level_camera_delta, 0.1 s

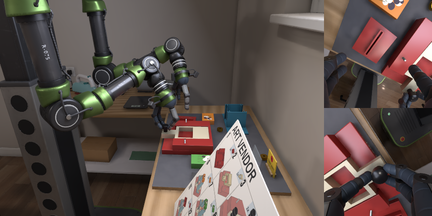R -4 426 830, 0 100 1, -81 -1 58, 17, tips 0 -17 143, 12 17 145, -12 17 145. L 68 381 970, 0 100 0, 30 0 -95, 105, tips 0 62 145, 12 -60 147, -12 -61 146. Base. Camera 506, -2 39 92, 100 5 0

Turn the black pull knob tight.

R501498500499533500486t500502499i500499500m500499500 L500500500500500500501t500500500i500500500m500500500 B500500500
